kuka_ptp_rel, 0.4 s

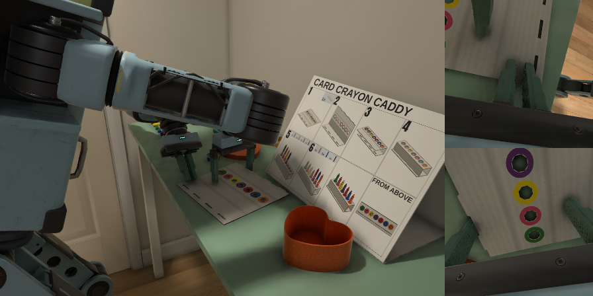R joints 92 20 -94 88 74 -80 -25, 473 -68 15, -4 0 -100, -100 -7 4, 110. L joints 65 31 -77 109 68 -50 -18, 358 -30 19, -6 -69 -72, -99 -6 14, 10. Torso joints 447. Base. Camera -2 -818 500, 46 78 -42, 86 -52 -2

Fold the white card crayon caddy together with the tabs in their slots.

R: PTP_REL {A1 1.58, A2 0.99, A3 1.16, A4 3.10, A5 1.15, A6 -2.22, A7 1.52}
L: PTP_REL {A1 -0.02, A2 0.03, A3 -0.01, A4 0.07, A5 -0.06, A6 0.00, A7 0.05}
L: GRIP(10.5)
